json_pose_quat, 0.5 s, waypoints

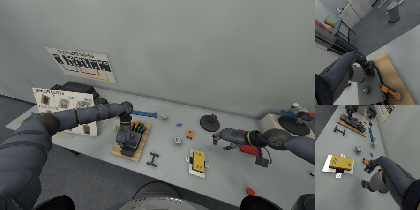R 339 -331 143, 0 0 -100, 64 77 0, 30, tips 15 24 125, 24 70 125, 7 70 125, -10 40 66, -21 39 60. L 390 197 68, -1 0 -100, 99 -17 -1, 0, tips 5 -52 116, 24 -57 124, 6 -56 125, -10 -42 57, -22 -41 51. Base. Head 0 48. Camera 127 -2 689, 67 0 -74, 0 -100 0
{"right": {"position": [0.339, -0.331, 0.143], "rotation": [0.000, -0.343, -0.939, 0.002], "gripper": 0.030, "thumb": [0.015, 0.024, 0.125], "index": [0.024, 0.070, 0.125], "middle": [0.007, 0.070, 0.125], "ring": [-0.010, 0.040, 0.066], "little": [-0.021, 0.039, 0.060]}, "left": {"position": [0.390, 0.197, 0.068], "rotation": [0.003, -0.764, -0.645, 0.003], "gripper": 0.000, "thumb": [0.005, -0.052, 0.116], "index": [0.024, -0.057, 0.124], "middle": [0.006, -0.056, 0.125], "ring": [-0.010, -0.042, 0.057], "little": [-0.022, -0.041, 0.051]}, "base": [0.000, 0.000, 0.000], "head": [0.000, 0.836]}

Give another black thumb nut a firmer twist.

{"right": {"position": [0.340, -0.329, 0.143], "rotation": [0.001, -0.343, -0.939, 0.003], "index": [0.024, 0.069, 0.125], "ring": [-0.010, 0.040, 0.065], "little": [-0.022, 0.040, 0.059]}, "left": {"position": [0.395, 0.201, 0.086], "rotation": [0.001, -0.762, -0.647, -0.002], "gripper": 0.034, "thumb": [0.016, -0.022, 0.124], "index": [0.024, -0.070, 0.125], "middle": [0.006, -0.069, 0.125], "ring": [-0.010, -0.041, 0.065], "little": [-0.021, -0.039, 0.059]}}
